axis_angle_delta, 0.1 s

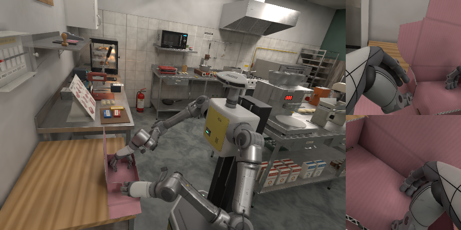R 657 -57 18, 1 1 -100, 100 1 1, 58, tips 12 13 133, 25 87 135, 6 87 135, -12 89 131. L 629 157 91, 15 -74 -65, -99 -6 -16, 20, tips 16 -35 132, 24 -70 134, 6 -73 135, -11 -74 131. Base. Camera 731 831 785, -33 -85 -40, -94 31 13

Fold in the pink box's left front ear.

right position: -0.1 0.0 -1.2; rotation: -0.47 0.87 0.12 0.5; gripper: 5.8; thumb: 0.0 0.1 0.0; index: 0.0 0.1 0.0; middle: 0.0 0.1 0.0; ring: 0.0 0.0 0.0
left position: -4.2 1.2 0.6; rotation: -0.36 0.22 -0.90 3.9; gripper: 3.1; thumb: -0.1 0.7 0.2; index: 0.1 -0.4 0.1; middle: 0.0 -0.2 0.2
base: 0.0 0.0 0.0
